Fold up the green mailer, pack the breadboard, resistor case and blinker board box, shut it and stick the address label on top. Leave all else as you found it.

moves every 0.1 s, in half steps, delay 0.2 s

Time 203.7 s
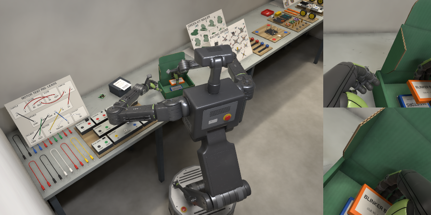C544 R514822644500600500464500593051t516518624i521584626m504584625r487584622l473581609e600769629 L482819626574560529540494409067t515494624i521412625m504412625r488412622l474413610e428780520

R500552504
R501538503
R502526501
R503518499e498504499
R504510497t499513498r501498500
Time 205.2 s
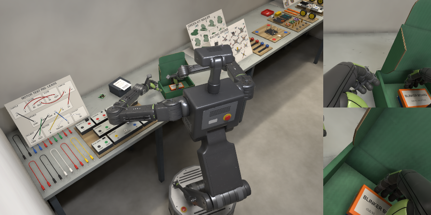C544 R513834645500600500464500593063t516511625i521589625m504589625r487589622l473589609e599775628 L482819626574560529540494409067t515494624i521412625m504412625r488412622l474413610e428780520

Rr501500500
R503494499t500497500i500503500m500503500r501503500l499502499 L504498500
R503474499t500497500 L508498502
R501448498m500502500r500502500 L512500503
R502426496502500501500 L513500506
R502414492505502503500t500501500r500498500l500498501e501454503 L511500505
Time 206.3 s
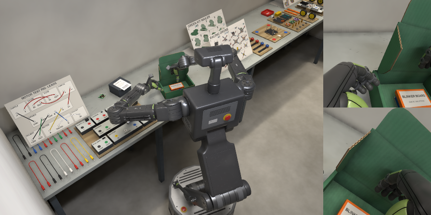C544 R513808643497600508465492593068t515506625i521589625m504589625r488589622l472591608e600762629 L485820628574560529540494409067t515494624i521412625m504412625r488412622l474413610e428782523

R500402491516500508500i500496500m500496500r500497500l500499500e498446490 L511504505
R497414512517500506500i500498500m500499500l500500499 L509504504
R494428537517500506500t500507500i500496500m500497500r500496500l499500499 L508504506
R491444562517500506500t500501500i500499500m499500500l499501498 L507504508
R490454582517500506500t500505500i500497500m500498500r500496500l499500498 L507506508
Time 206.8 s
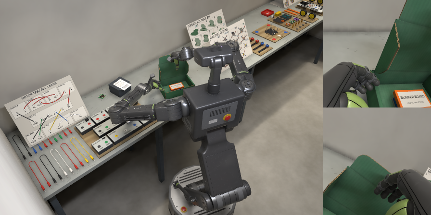C544 R512782642491597523466475591060t515510625i521584625m504585625r488585622l473583611e599748627 L487822630574560529540494409067t515494624i521412625m504412625r488412622l474413610e429783525

R489458590518500509500t500501500i500497500m500495500l499504498e503494499 L507506508
R489462583516500508500l499500499 L508504506
R494474550511500505500t500502500m500499500l500499500
R499492515t500509499i500496500m500499500
Rt500499500i500499500m500499500
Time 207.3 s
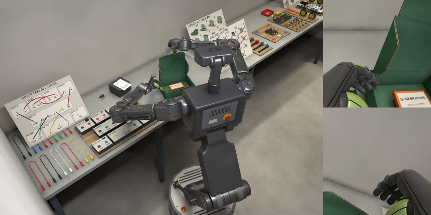C544 R508769663486592538468460586051t515514625i521580625m504581625r488580622l472584609e600746626 L488824633574560529540494409066t515494624i521412625m504412625r488412622l474413610e430785528

Rt500498500
hold
Rt500498500
hold
R505498498
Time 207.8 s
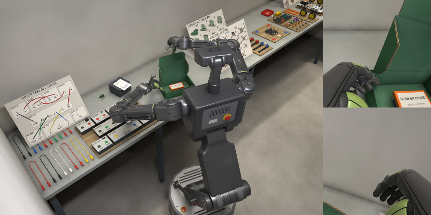C544 R508768666485591539468458585049t515515624i521579625m504580625r488580622l473582609e600746626 L488824633574560529540494409067t515494624i521412625m504412625r488412622l474413610e430785528

Lm501500500
hold
hold
R504530495t500502500i500499500r500496500l500496500 L504512500
R507560494t500507500i500496500m500498500r500494500l500494500 L504524500
R506564496t500505500i500495500m500495500l500496500 L505532498m499500501e504508506
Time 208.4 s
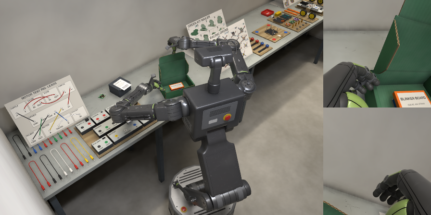C544 R508769665485591540468458585049t515515624i521579625m504580625r488580622l473582609e600746626 L488824633574560529540494409066t515494624i521412625m505413625r488412622l474413610e430785528

R505548498t500504500i500495500r500496500l500496500 L503532499500500500500
R503528499t500502500i500496500m500495500 L504532497
Rt500503500i500498500m499500500
R501500503t500509499i500496500m500499500 Lt493498500i497498500
Rt500503500i500498500m500499500 Lt491498500
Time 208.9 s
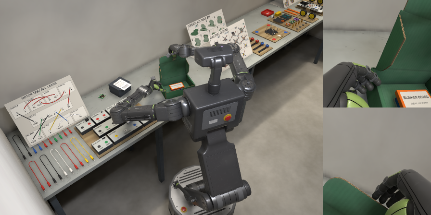C544 R508782664485591540468458585038t515520624i521573625m504574625r488573622l473575609e601753628 L488827633575559531540497409067t521495624i524414625m504413626r488412622l474413610e430787528

Rt500498500i500501500 Lt490498500
Ri500502500 Lt489497500i496498500
R503498504m500499500 Lt488497500
R502498505t500499500 Lt487497500i495497500
Lt486497499
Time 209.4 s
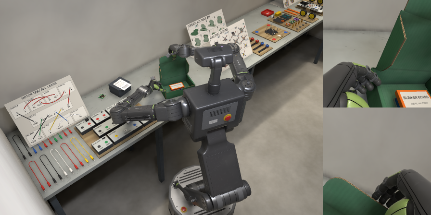C544 R508782664485591539468458585036t515522624i521572625m504573625r488573622l473575609e601754628 L488827633575558531540496409067t520495624i524414625m504413626r488412622l474413610e430787528

Lt485496499i495497500
Li494497500
Lt485496499
Rt500505500i500495500m500496500r500495500l500496500 Lt484496499i494497500l499497499
Lm501500499
Rt500505500i500495500m500495500r500495500l500495500 Lt484496498i494496499
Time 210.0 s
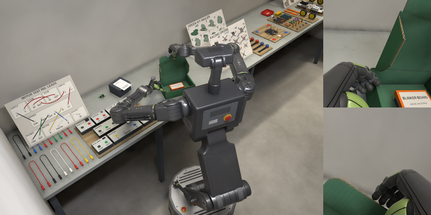C544 R509781665485591540468458585036t515521624i521572625m504572625r488573622l473575609e601754628 L488827633575558531540496409067t518495625i522414626m503413626r488412622l473413610e430786528

Rt500504500i500494500m500495500r500495500l500495500 Lt483496498
Rt500504500i500495500r500495500l500495500 Lt483495498
Rt500504500i500494500m500495500r500495500l500495500 Li494496500
Rt500504500i500494500m500495500r500495500l500495500 Lt483495498
Rt500504500i500494500m500495500r500495500l500495500 Lt482495498
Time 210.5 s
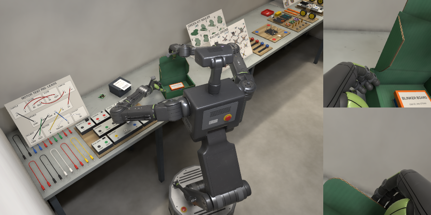C544 R509781665485591540468458585022t515528624i521564626m504565625r488565622l473568609e601754628 L489826633575558531540496409067t517494624i521413625m504412625r488412622l473413610e430786528

R503500504t500504500i500494500m500495500r500495500l500495500
Rt500504500i500494500m500495500r500495500l500495500 Lt482495498m502501501
Rt500504500i500494500m500495500r500495500l500495500
Rt499505500i500495499m500495500r500495500l500495500 Lt481495498
Rt499501500m500495500r500495500l500499500 Lt481494498
